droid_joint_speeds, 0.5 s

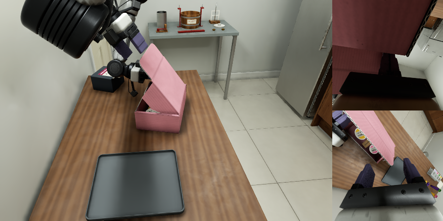R joints -39 24 -94 109 -73 -92 38, -148 -34 1142, 54 1 -84, 72 -53 45, 72. L joints -38 9 -55 42 44 93 -25, -91 136 972, 99 -10 -11, 10 99 -3, 2. Torso joints 734. Base. Camera -16 -727 1401, -4 82 -58, 100 4 -1

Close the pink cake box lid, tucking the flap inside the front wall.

[0.19, -0.34, 0.21, 0.12, 0.48, -0.15, -1.21, 0.23, 0.00, 0.00, 0.00, 0.00, 0.00, 0.00, 0.00, 1.00, -0.001, 0.000, 0.000, 0.000]
